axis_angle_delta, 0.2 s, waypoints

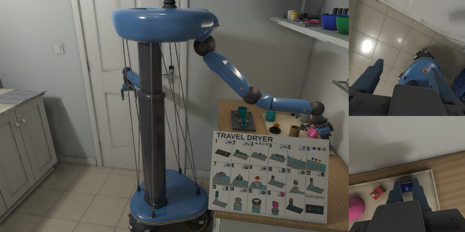R 440 -793 854, 26 -35 -90, -80 -59 0, 23. L 80 563 830, 0 0 -100, 80 -60 0, 94. Base. Camera -923 -1092 1547, 61 67 -42, 74 -67 0

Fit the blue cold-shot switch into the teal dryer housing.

right position: 0.0 0.0 1.1; gripper: 0.0
base: 0.0 0.0 0.0
